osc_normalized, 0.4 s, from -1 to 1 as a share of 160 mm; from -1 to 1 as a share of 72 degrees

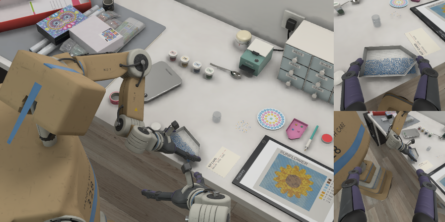R 316 -80 312, -25 74 -63, 97 24 -9, 126, tips 0 -74 146, 0 74 147. L 424 234 35, 69 29 -66, 39 -92 0, 125, tips 0 71 147, 0 -70 147. Camera 151 -802 1501, 13 62 -77, 98 -19 1

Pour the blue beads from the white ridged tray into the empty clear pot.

[0.000, 0.000, 0.000, 0.000, 0.000, 0.000, -1.00, 0.000, 0.000, 0.000, 0.000, 0.000, 0.000, 0.116, 0.219, 0.237, 0.003, 0.086, -0.082, -0.74, 0.000, 0.000, 0.000, 0.000, 0.000, 0.000]
